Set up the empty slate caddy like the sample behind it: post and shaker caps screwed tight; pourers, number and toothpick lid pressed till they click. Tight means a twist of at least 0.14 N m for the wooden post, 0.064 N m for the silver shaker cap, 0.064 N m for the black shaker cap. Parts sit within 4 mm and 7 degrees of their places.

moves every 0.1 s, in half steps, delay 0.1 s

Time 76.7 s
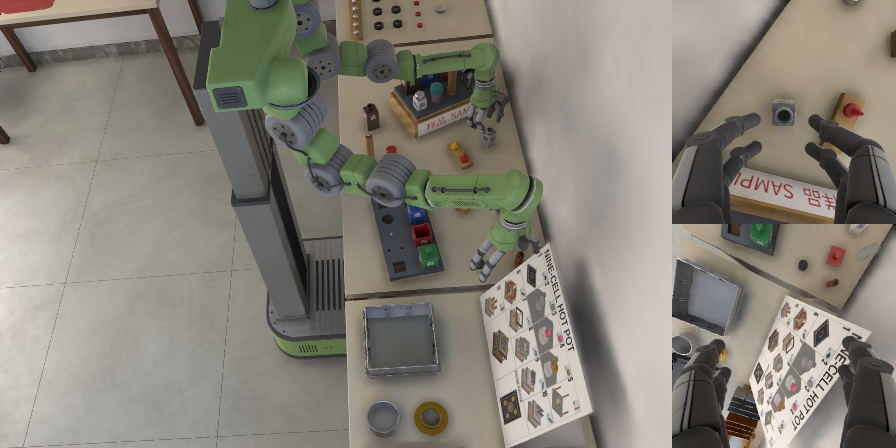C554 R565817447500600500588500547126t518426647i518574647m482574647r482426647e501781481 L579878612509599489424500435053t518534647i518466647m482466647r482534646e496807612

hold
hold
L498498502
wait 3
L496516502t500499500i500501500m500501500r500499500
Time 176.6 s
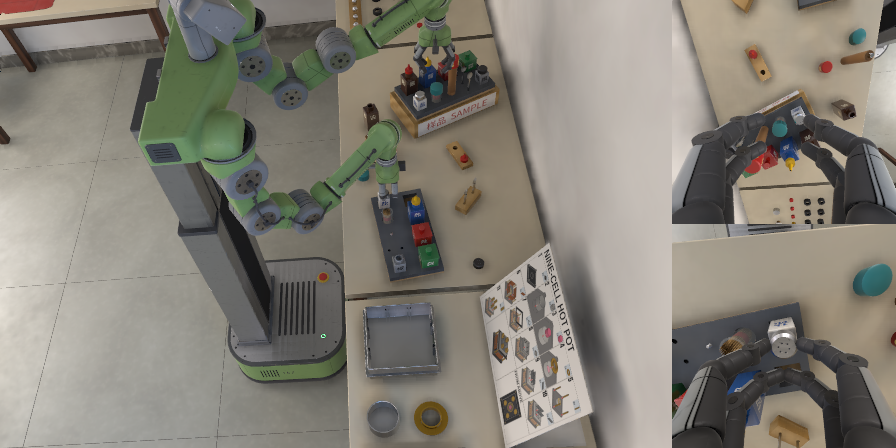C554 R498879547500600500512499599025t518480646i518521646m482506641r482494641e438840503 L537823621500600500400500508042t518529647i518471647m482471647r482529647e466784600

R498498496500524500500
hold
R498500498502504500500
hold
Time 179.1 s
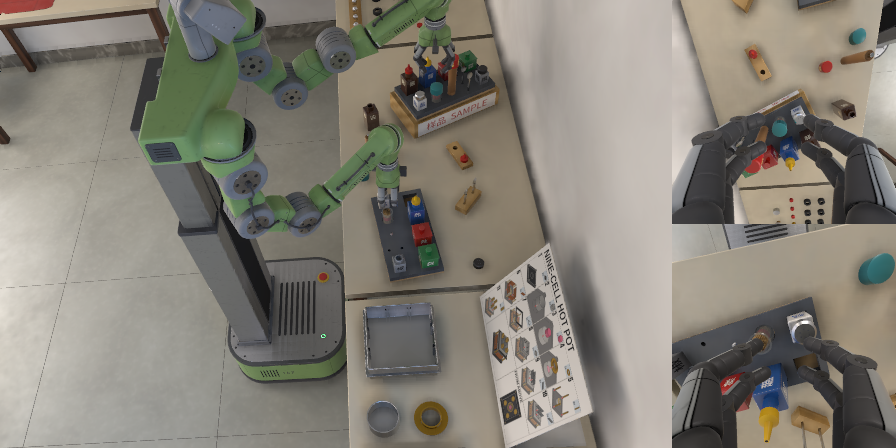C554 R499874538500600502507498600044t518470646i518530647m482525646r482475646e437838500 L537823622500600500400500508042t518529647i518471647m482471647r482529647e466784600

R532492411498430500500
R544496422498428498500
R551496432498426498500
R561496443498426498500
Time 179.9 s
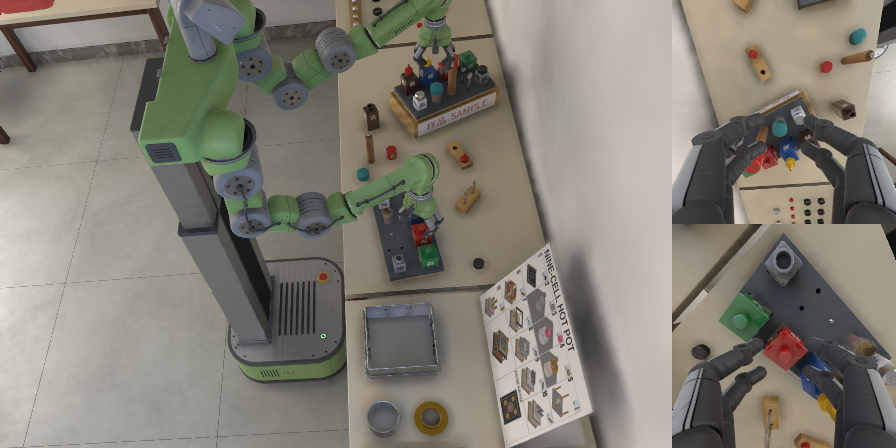C554 R524872509499600501412499548044t518470646i518530647m482529647r482471646e451827493 L537823621500600500400500508042t518529647i518471647m482471647r482529647e466784600

R585518474500426496500
R583530476500428496500
R583536474500428496500
R583542472500426496500
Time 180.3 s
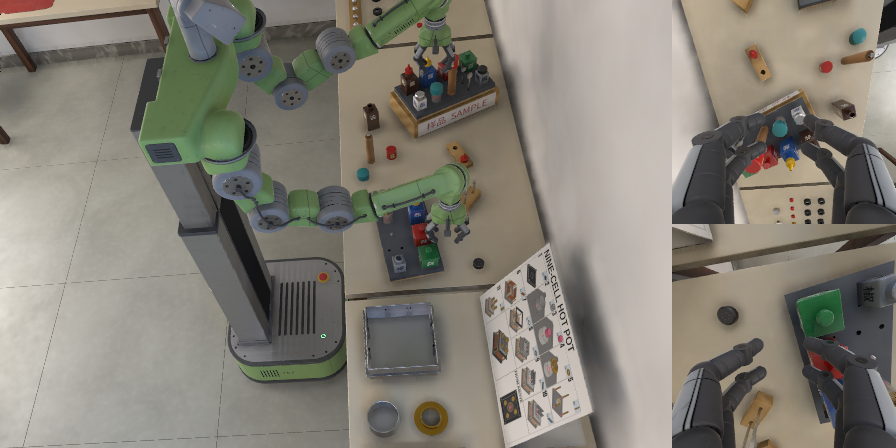C554 R543879503499600500400499496044t518470646i518530647m482530647r482471646e467821492 L537823621500600500400500508042t518529647i518471647m482471647r482529647e466784600

R579542470500428496500
R565538471500440496500
R549530476500452496500
R527520485500470496500
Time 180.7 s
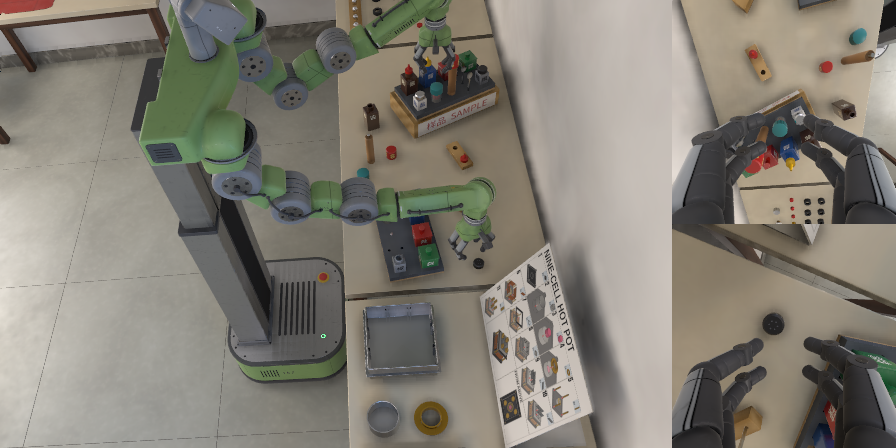C554 R556886497499600500410499456044t518470646i518530647m482530647r482471646e478813490 L537823621500600500400500508042t518529647i518471647m482471647r482529647e466784600

R508510494500488496500
R498510500
R498508500
R496508500
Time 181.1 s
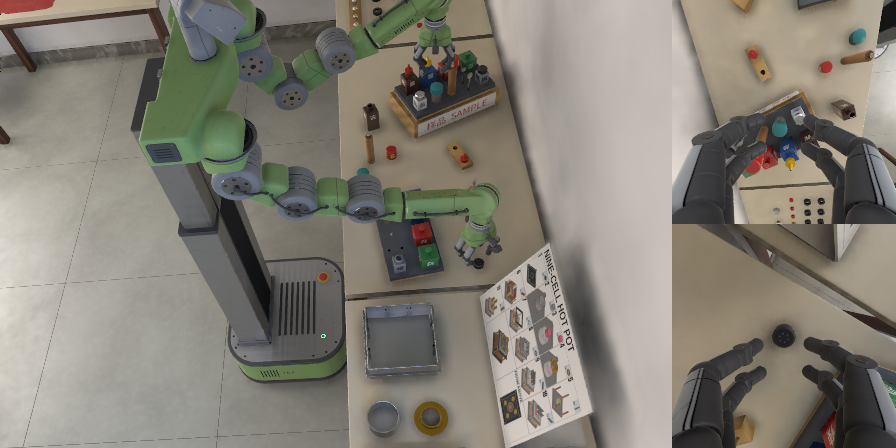C554 R559889496500600500415500448044t518470646i518530647m482530647r482471646e483810490 L537823621500600500400500508042t518529647i518471647m482471647r482529647e466784600

hold
R496502500
hold
hold
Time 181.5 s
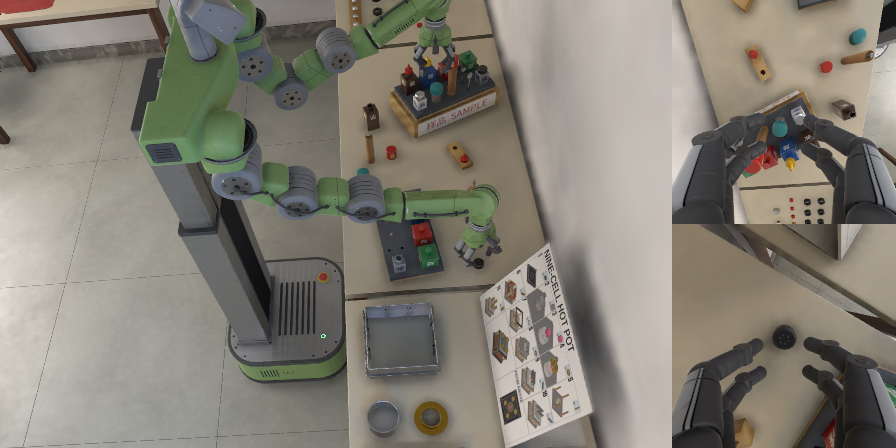C554 R559891496500600500415500448044t518470646i518530647m482530647r482471646e483810490 L537823621500600500400500508042t518529647i518471647m482471647r482529647e466784600

hold
R496498498
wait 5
R494496500
hold
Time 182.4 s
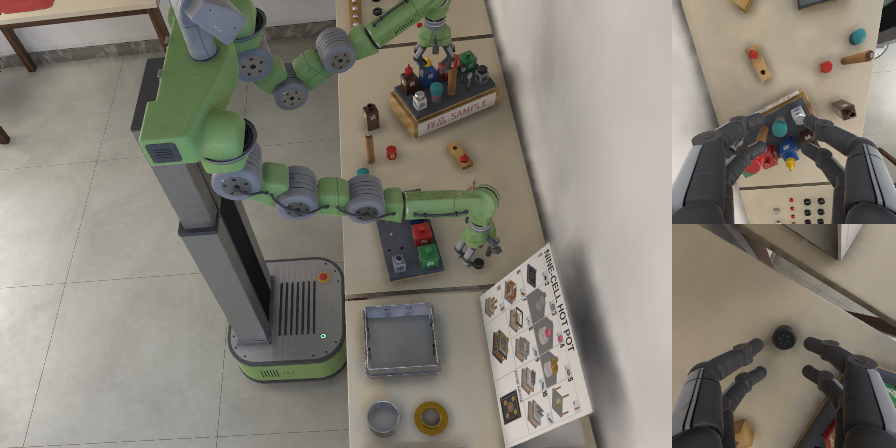C554 R559891496500600500415500448044t518470646i518530647m482530647r482471646e483810490 L537823621500600500400500508042t518529647i518471647m482471647r482529647e466784600

hold
hold
R496500500500498500500
R494504502
R494514502
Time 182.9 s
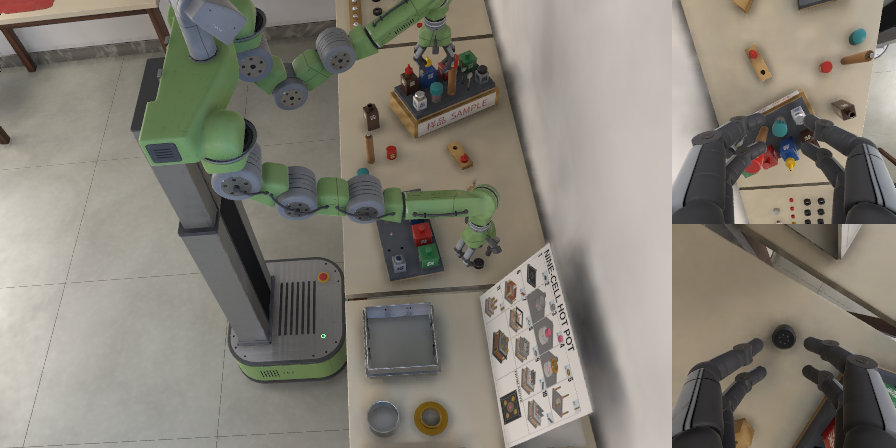C554 R559891496500600500415500447044t518470646i518530647m482530647r482471646e483810490 L537823621500600500400500508042t518529647i518471647m482471647r482529647e466784600

R494524500
R496522500
R496516500
R498506500500500500500
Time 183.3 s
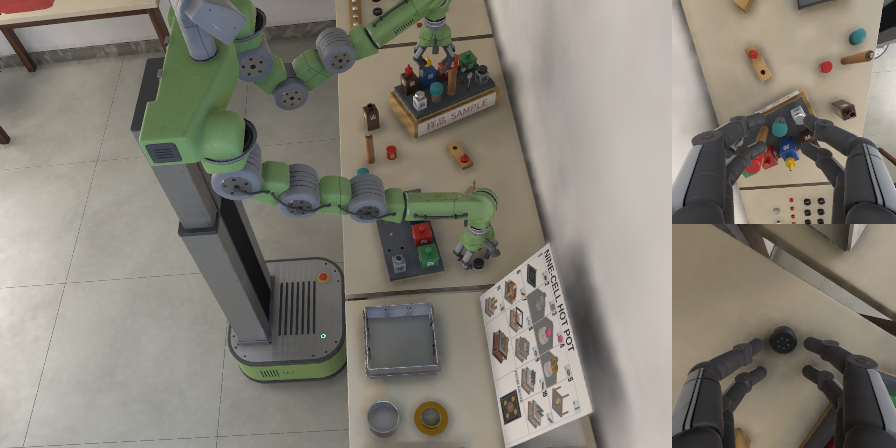C554 R558896496500600500415500447044t518470646i518530647m482530647r482471646e484810490 L537823621500600500400500508042t518529647i518471647m482471647r482529647e466784600

hold
hold
hold
R494496498t500505500i500495500m500494500r500505500
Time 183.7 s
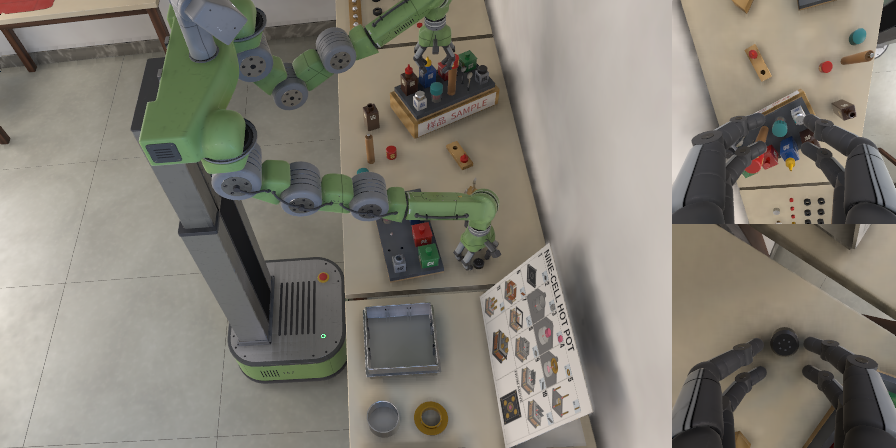C554 R559896496500600500415500447044t518470646i518530647m482530647r482471646e485809490 L537823621500600500400500508042t518529647i518471647m482471647r482529647e466784600

Rt500511500i500489500m500489500r500511500
Rt500512500i500488500m500488500r500511500
Rt500501500i500498500m500498500r500502500
Rt500504498i500492497m500493497r500506498
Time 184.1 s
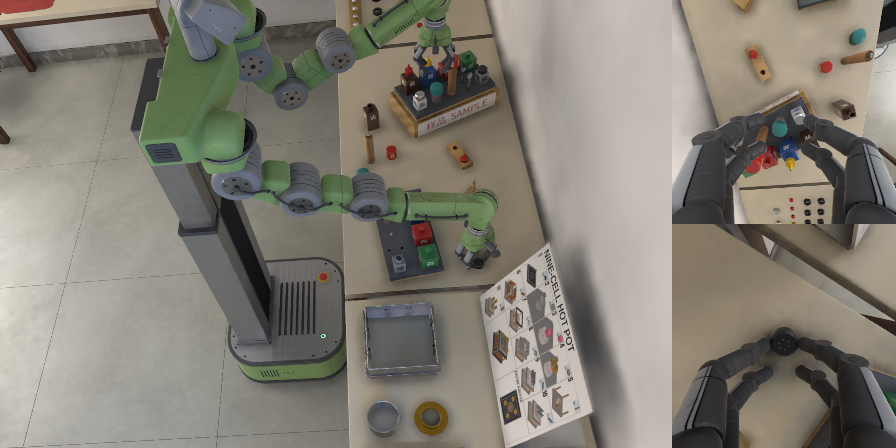C554 R558896496500600500415500447028t518479647i518523647m482520647r482480646e485809490 L537823621500600500400500508042t518529647i518471647m482471647r482529647e466784600

Rt500509496i500485494m500488495r500511495
Rt500513495i500482493m500484493r500516494
Rm500489496r500511496
Rt500514496i500482495m500493498r500507498
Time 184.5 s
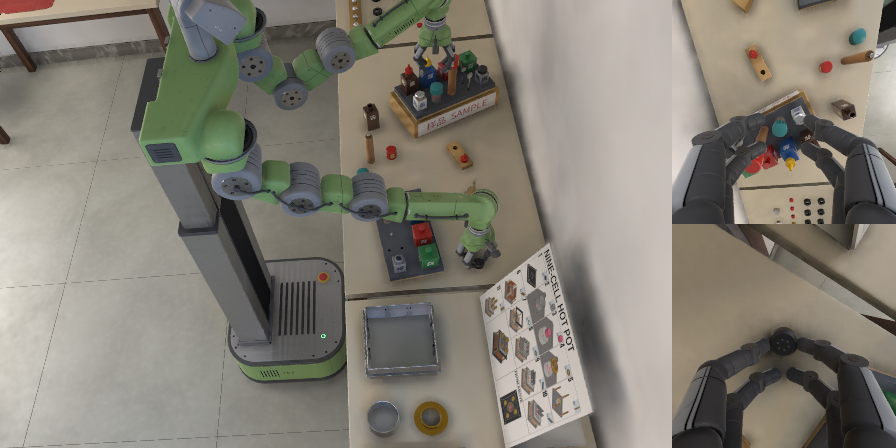C554 R558896496500600500415500447026t518479646i518521646m482506641r482492641e485809490 L537823621500600500400500508042t518529647i518471647m482471647r482529647e466784600

R494492500t500513496m500497500
R490480498500494500500i500482494
R478462495500488500500
R460444492500478500500
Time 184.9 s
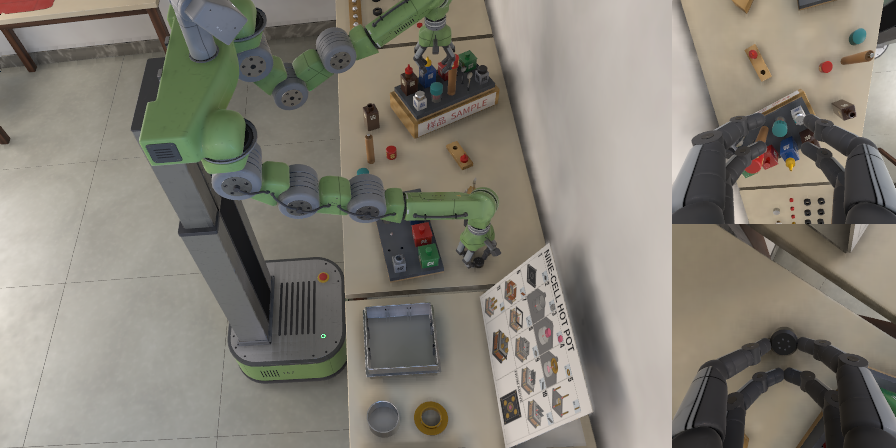C554 R558894496500600500417500445026t518479646i518522646m482506642r482493642e484810490 L537823621500600500400500508042t518529647i518471647m482471647r482529647e466784600

R440430491500464500500
R424426488500454500500
R415432486500446502500
R407446486500440502500
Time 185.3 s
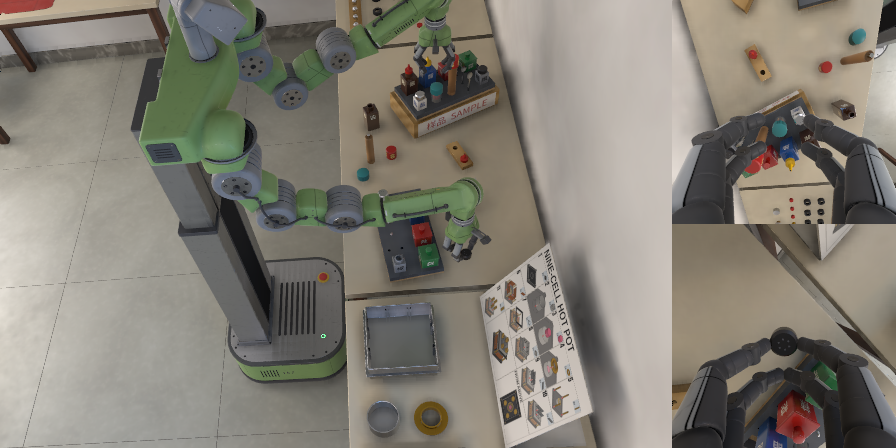C554 R545879494501600500435501424026t518479646i518522646m482506642r482493642e469818489 L537823621500600500400500508042t518529647i518471647m482471647r482529647e466784600

R403456485500436504500
R399470483500434504500
R397484483500432502500
R393496483500432502500
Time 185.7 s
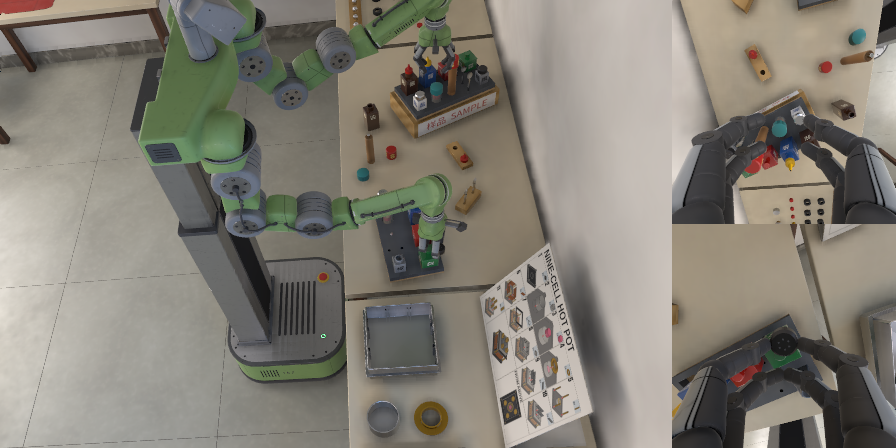C554 R522871491501600500483501402026t518479646i518522646m482506642r482493642e444821486 L537823621500600500400500508042t518529647i518471647m482471647r482529647e466784600

R393502481498430504500
R405506484498436504500
R424508488500450504500e434506495
R450508492500468502500e460510496
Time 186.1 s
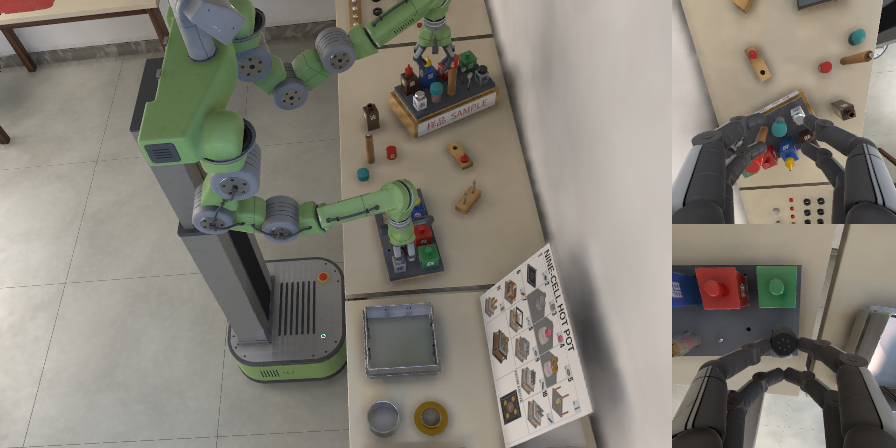C554 R503871489501600500523500403026t518479646i518522646m482506642r482493642e429821485 L537822621500600500400500508042t518529647i518471647m482471647r482529647e466784600

R476508495500484502500
R492508498
R496512500
R496514500
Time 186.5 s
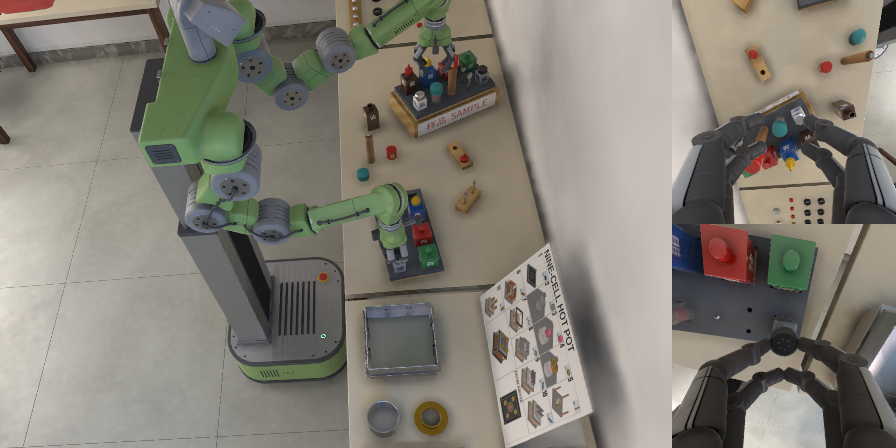C554 R499873488500600500534500406026t518479646i518522646m482506642r482493642e423822485 L537823621500600500400500508042t518529647i518471647m482471647r482529647e467784600

R498512500
R498506498
R498504498
hold
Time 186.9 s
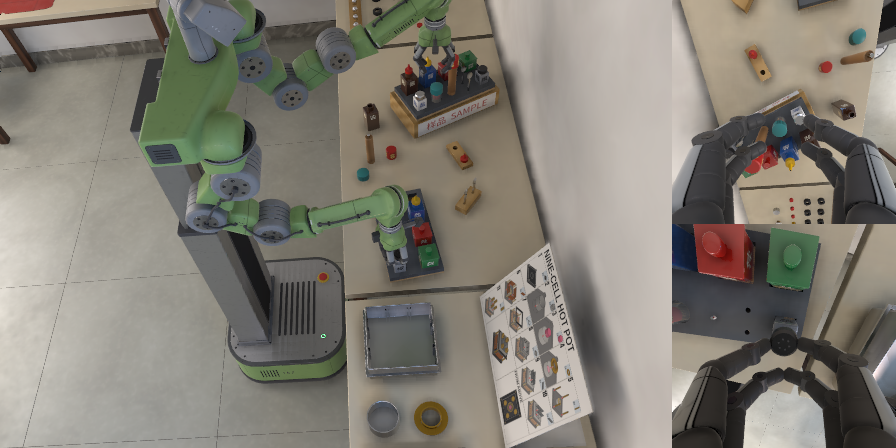C554 R499875488500600500534500406026t518479646i518522646m482506642r482493642e423823485 L537823621500600500400500508042t518529647i518471647m482471647r482529647e467784600

hold
R498500500
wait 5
R500500500
hold
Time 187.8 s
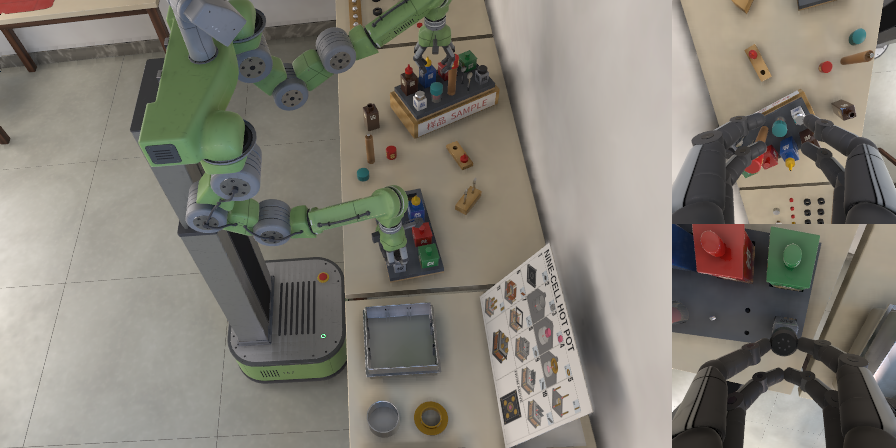C554 R499876488500600500534500406026t518479646i518522646m482506642r482493642e423824485 L537823621500600500400500508042t518529647i518471647m482471647r482529647e467784600

hold
hold
R496500498502500500500
R496502496504500498500
R496506496
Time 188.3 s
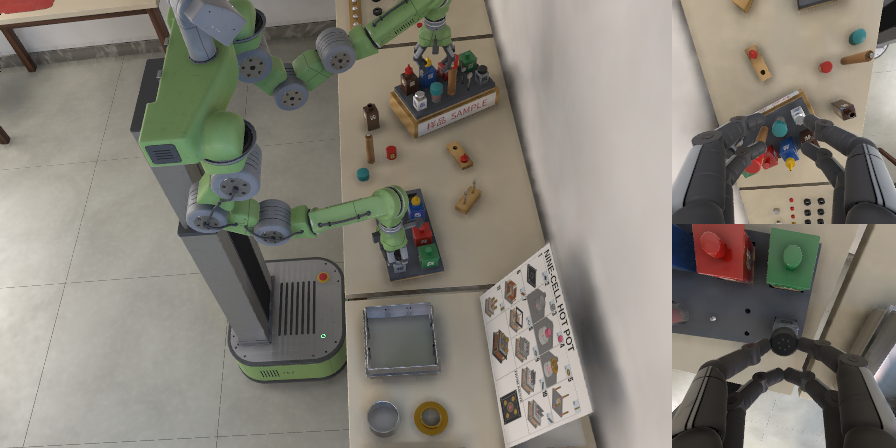C554 R499876488500600500534500406026t518479646i518522646m482506642r482493642e423824485 L537823621500600500400500508042t518529647i518471647m482471647r482529647e467784600

R496510498502500498500
R496510500
R498510500
R498510498
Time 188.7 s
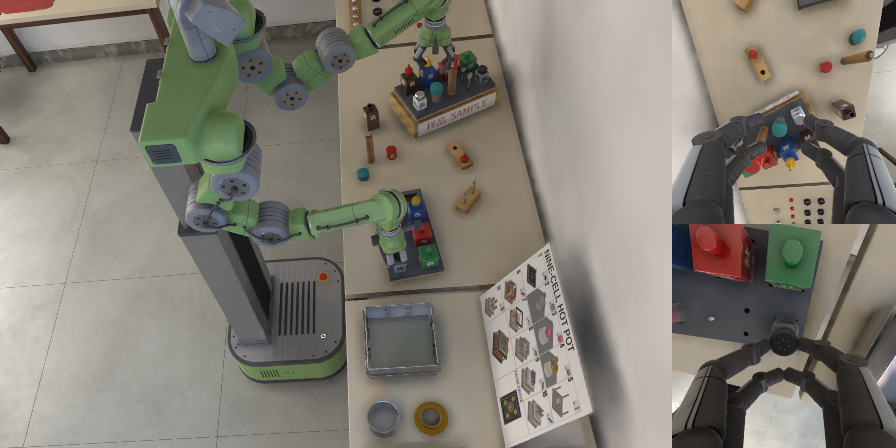C554 R499878488501600502534502406026t518479646i518522646m482506642r482493642e421825485 L537823621500600500400500508042t518529647i518471647m482471647r482529647e467784600

R498508498
hold
hold
R496502506500546500500t500515495i500478492m500494497r500506497
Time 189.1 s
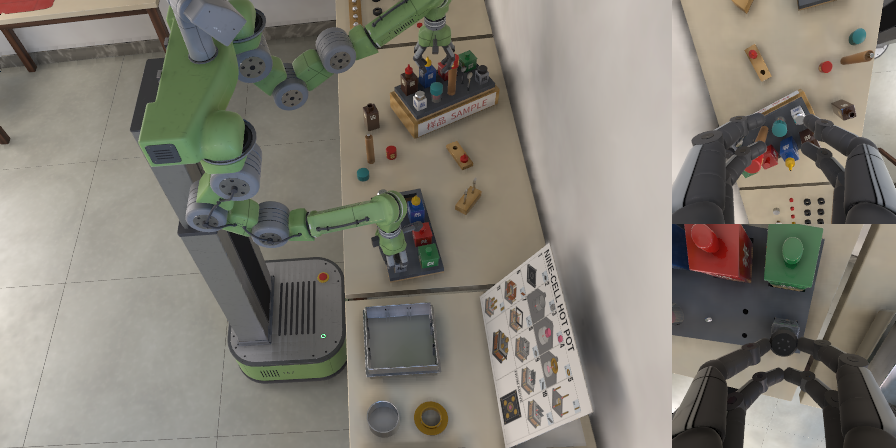C554 R499879488501600502534502406026t518479646i518521646m482506642r482493642e421826485 L537823621500600500400500508042t518529647i518471647m482471647r482529647e467784600

R495502514500592500500t500519493i500473489m500489495r500511495
R499500518500612500500t500519492i500473488m500489494r500512494
R501500518500614500500i500473488
R505502518500614500500
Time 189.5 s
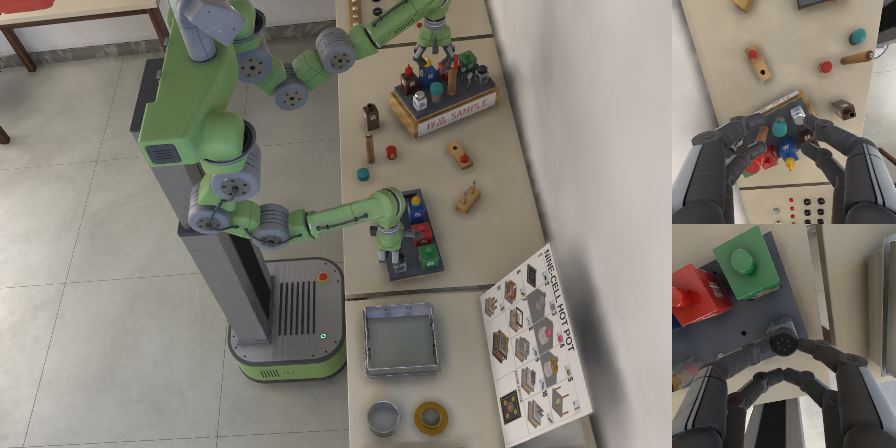C554 R499879491502600501471502404025t518480646i518521646m482505641r482494641e421828485 L537823621500600500400500508042t518529647i518471647m482471647r482529647e467784600

R509502516500614500500
R511502513500614500500
R514500509502612500500
R516500505502612500500
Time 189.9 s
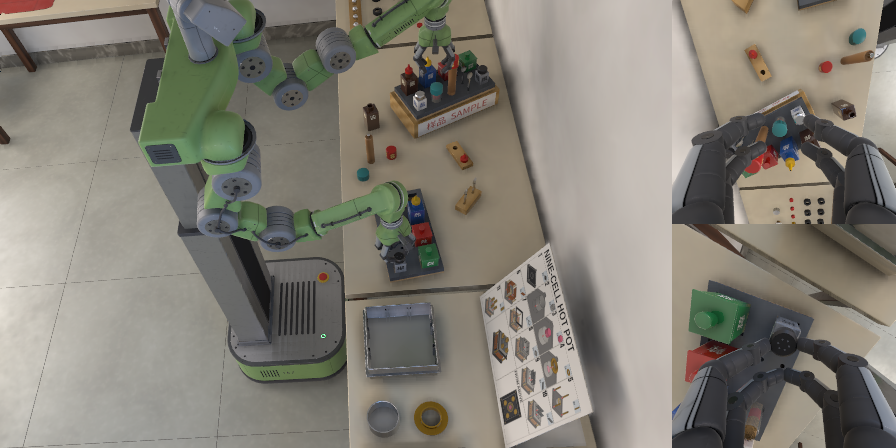C554 R501879494503600499409502458025t518480646i518521646m482505641r482494641e424832486 L537823621500600500400500508042t518529647i518471647m482471647r482529647e467784600

R518502501500612500500
R518500499500612500500
R516500495502612500500
R517500489502614500500
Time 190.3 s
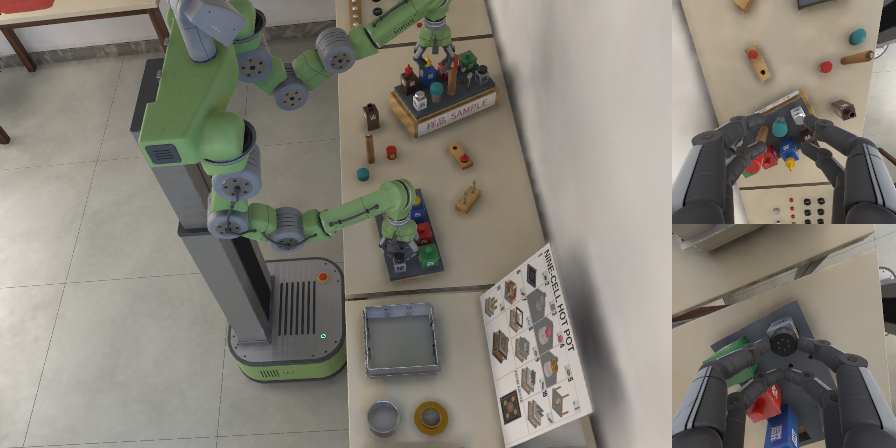C554 R506879494501600497408502538025t518480646i518521646m482505641r482494641e430835487 L537823621500600500400500508042t518529647i518471647m482471647r482529647e467784600

R513502487500612500500
R511502484500612500500
R507500482500612500500
R503500480500612500500
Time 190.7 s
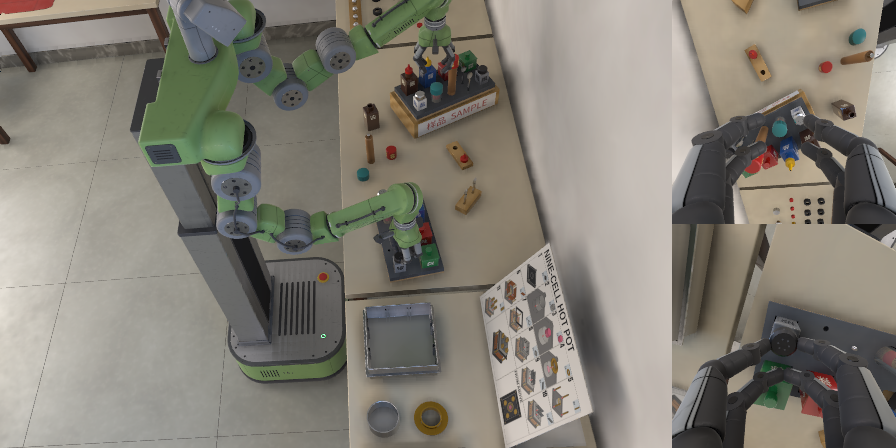C554 R509879491499600498476502597025t518480646i518521646m482505641r482494641e435838486 L537823621500600500400500508042t518529647i518471647m482471647r482529647e466784600

R499500480500612500500
R495500480502612498500e502504492
R491502482500612498500
R487502483500612500500
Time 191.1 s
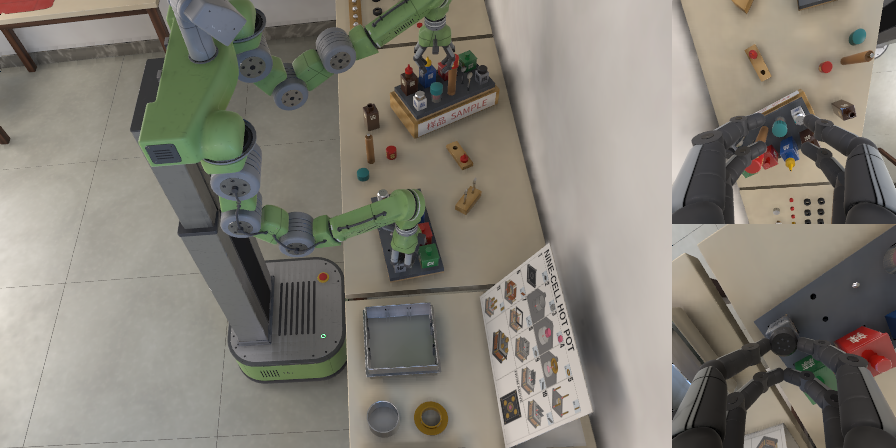C554 R508879487498600499547502589025t518480646i518521646m482505641r482494641e436839485 L537822621500600500400500508042t518529647i518471647m482471647r482529647e466784600

R485500485500612500500
R482500489500612500500
R480502493500614500500
R480500497500614500500
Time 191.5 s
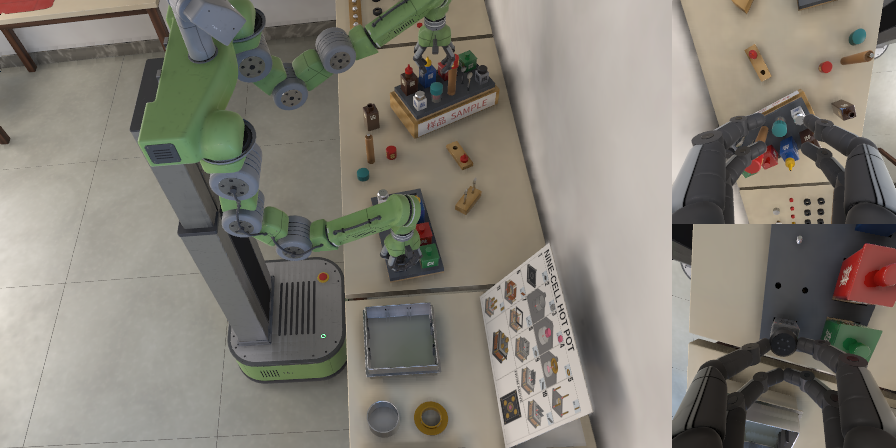C554 R505879485498600501597502525025t518479646i518521646m482505641r482494641e434842484 L537823621500600500400500508042t518529647i518471647m482471647r482529647e467784600

R480500499500604500500
R486500499500566500500
R494500500e484476499
Re488474499
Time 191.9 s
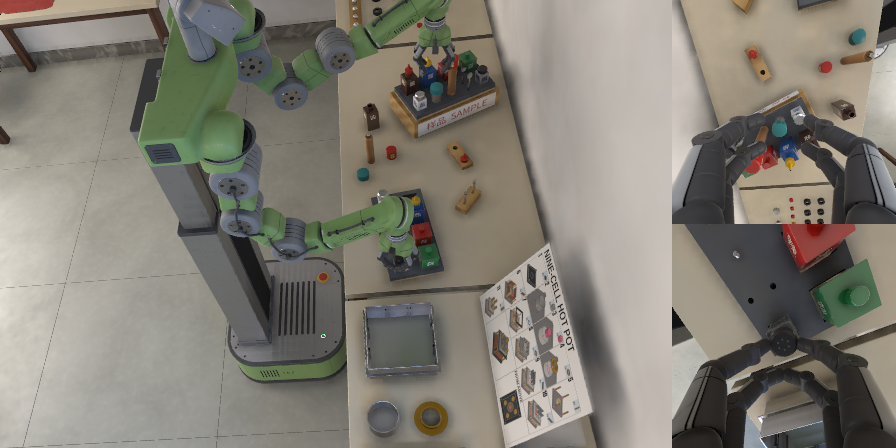C554 R502879484499600502594502465025t518479646i518521646m482505641r482494641e431844484 L537823621500600500400500508042t518529647i518471647m482471647r482529647e467784600

hold
R498500500t500515494i500480492m500492496r500508496
R498498502498500498500t500505499i500493498m500497499r500503499
R498496504496500496500t500499500i500501500m500501500r500499500
R500496504496498498500t500499500i500501500m500501500r500499500
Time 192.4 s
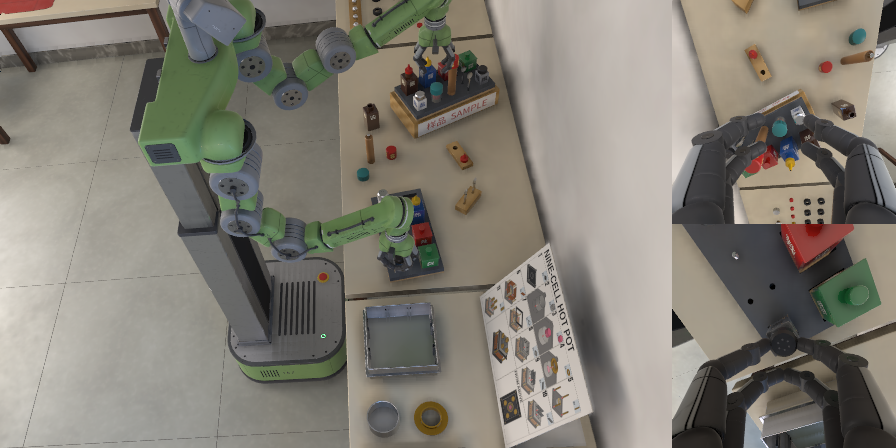C554 R502879485499600502594502465026t518479646i518521646m482505641r482493641e430844484 L537823621500600500400500508042t518529647i518471647m482471647r482529647e467784600

R500498502498490500500t500498500i500501500m500502500r500498500
R504500498498454500500t500498500i500502500m500502500r500498500
R510500496500416498500t500495500i500505500m500508501r500492501
R514498501500396500500t500493500i500506500m500515503r500486503
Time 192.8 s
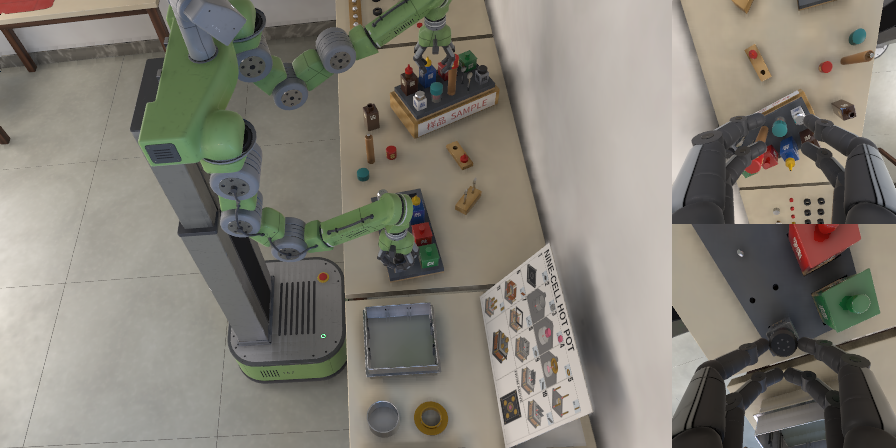C554 R503879485500600500598500479031t518476646i518523646m482507642r482491642e430844485 L537823621500600500400500508042t518529647i518471647m482471647r482529647e466784600

R516498503500392500500t500496500i500504500m500516504r500485504
R514498507500390500500t501500500i500501500m500513503r500488503
R512498509500388498500t500502500m500508502r500493502
R509498512500390498500t500501500r500496501
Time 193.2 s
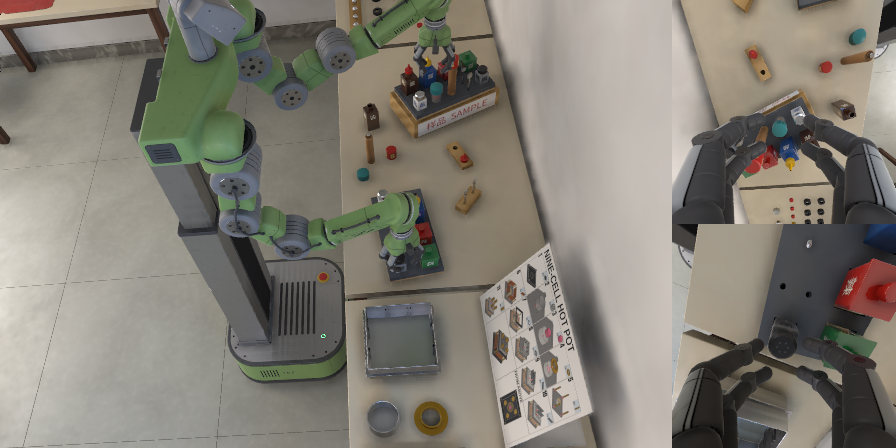C554 R506879486500600500584500555041t518471647i518528646m482523645r482476646e433841485 L537823621500600500400500508042t518529647i518471647m482471647r482529647e466784600

R505500514500390500500
R503498514500390500500
R499498514500390500500m500501500
R497498516500390500500
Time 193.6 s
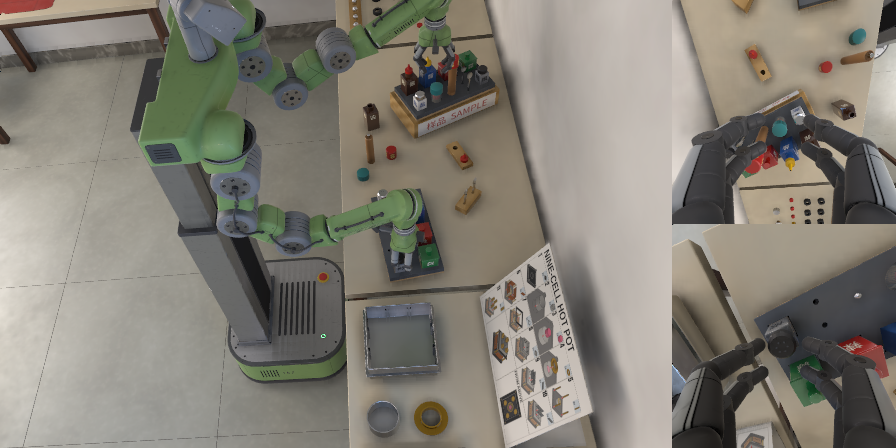C554 R508879489500600500506500600040t518472647i518528646m482527646r482473646e434837486 L537823621500600500400500508042t518529647i518471647m482471647r482529647e466784600

R493500516500390500500
R489500514500390500500
R487498511500390500500
R486498509500390500500
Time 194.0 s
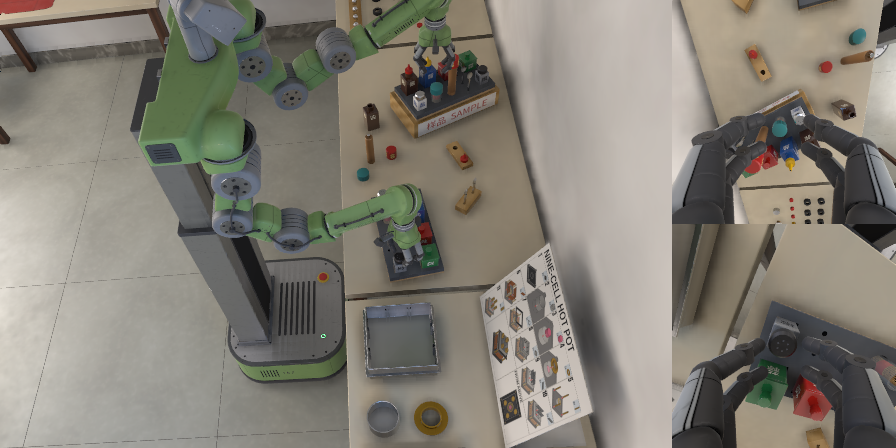C554 R507879492500600500439500579040t518472647i518528646m482528646r482473646e432835486 L537823621500600500400500508042t518529647i518471647m482471647r482529647e466784600

R482500507502390500500
R482500503502390500500
R482498499500398498500
R488498499500434498500
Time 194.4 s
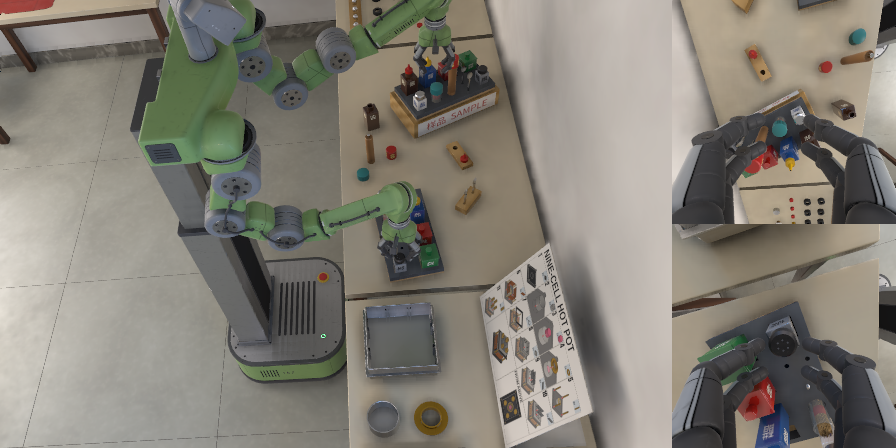C554 R504879494500600500401500510040t518472647i518528646m482528646r482473646e429832486 L537823621500600500400500508042t518529647i518471647m482471647r482529647e466784600

R494500498500476500500
hold
hold
Rt500503500i500498500m500498500r500502500
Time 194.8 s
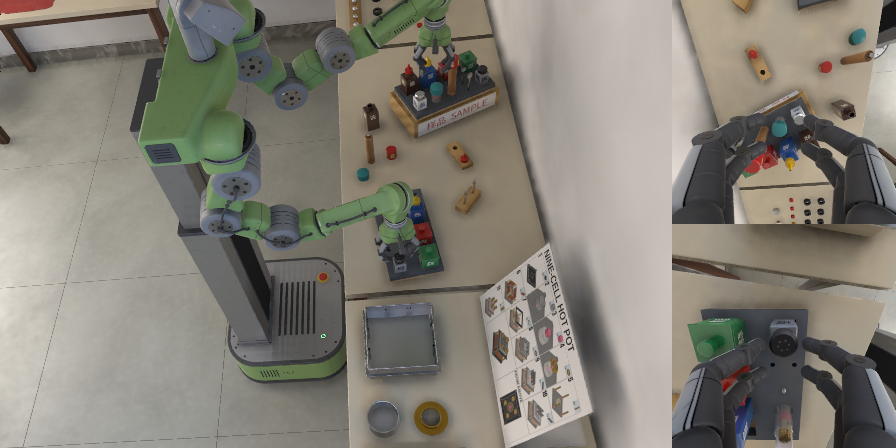C554 R503879494500600500402500480040t518472647i518528646m482528646r482473646e427831486 L537823621500600500400500508042t518529647i518471647m482471647r482529647e467784600

Rt500508500i500492500m500492500r500508500
R500498498t500512500i500488500m500489500r500511500
Rt500503499i500496499m500496499r500504499
Rt500507497i500488496m500489496r500511496
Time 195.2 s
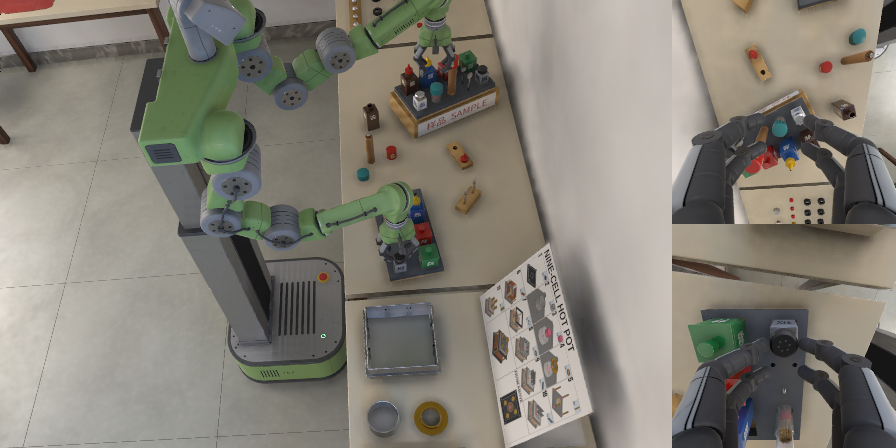C554 R503879494500600500402500481029t518478647i518523647m482522646r482479647e427831486 L537823621500600500400500508042t518529647i518471647m482471647r482529647e466784600

R498500500t500514493i500477490m500481492r500519491
Rt500519492i500473488m500478490r500523489
Rt500518493i500474489m500485493r500515493
Rt500520493i500472489m500489496r500511496
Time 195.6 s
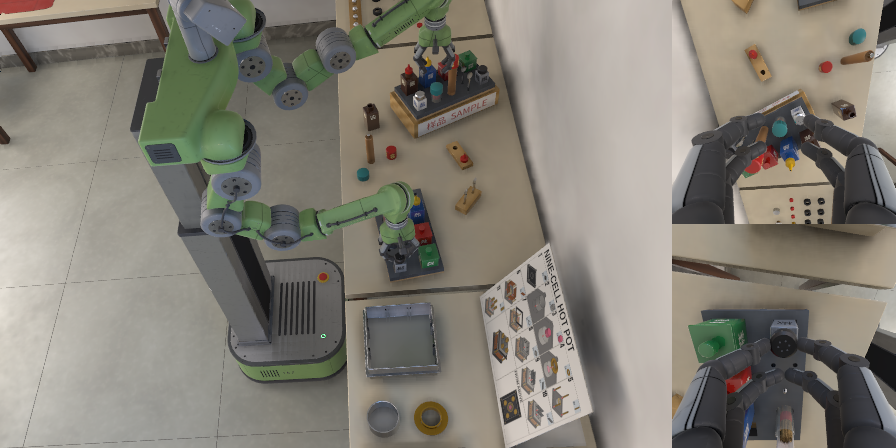C554 R503879494500600500402500481026t518479646i518521646m482506640r482494640e427831486 L537823621500600500400500508042t518529647i518471647m482471647r482529647e466784600

hold
hold
hold
R500498498500508500500
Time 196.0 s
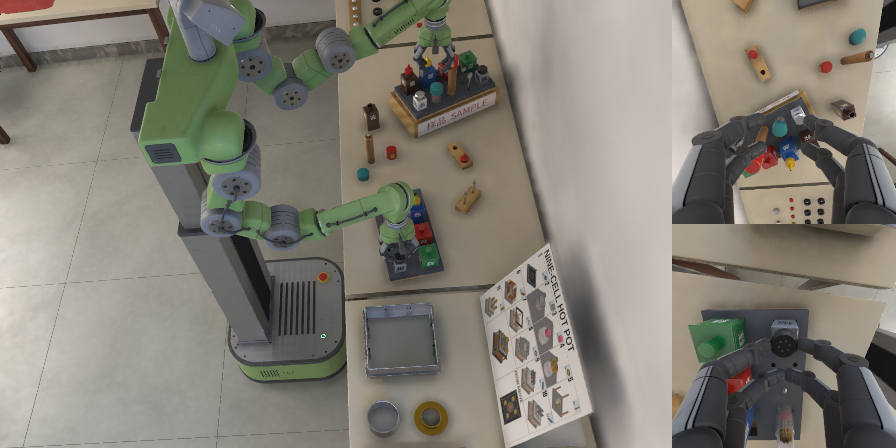C554 R503879494500600500402500481025t518480646i518522646m482506641r482495641e427831486 L537823621500600500400500508042t518529647i518471647m482471647r482529647e466784600

R506498498500546500500
R512498499500586500500
R514500497500606500500
R514500493500610500500
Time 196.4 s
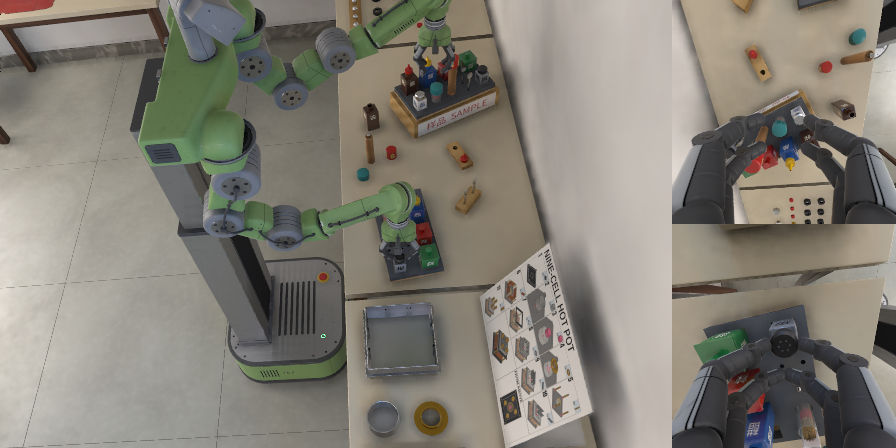C554 R505879494500600500401500513025t518480646i518522646m482506642r482495641e429833486 L537823621500600500400500508042t518529647i518471647m482471647r482529647e466784600

R513498489500612500500
R509498488500610500500
R507500486500610500500
R505500484500610500500
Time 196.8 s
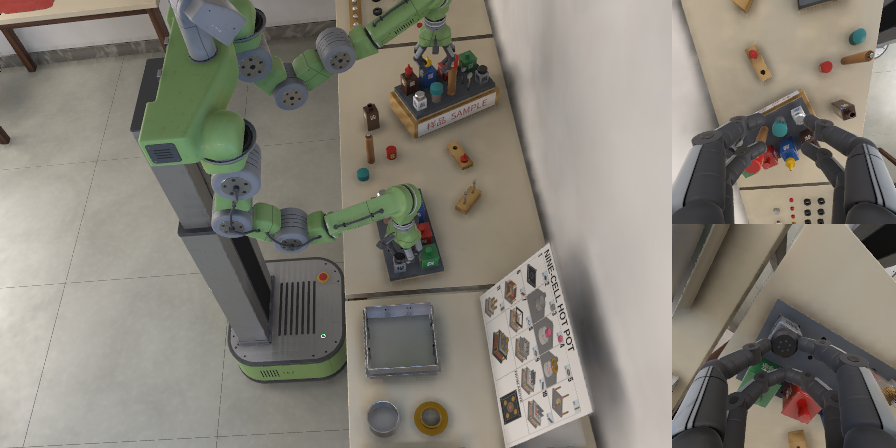C554 R508879492500600500442500582025t518480646i518522646m482506642r482495641e433836486 L537823621500600500400500508042t518529647i518471647m482471647r482529647e466784600

R501498482500610500500
R497498484500610500500
R495500484500610500500
R493500484500610500500
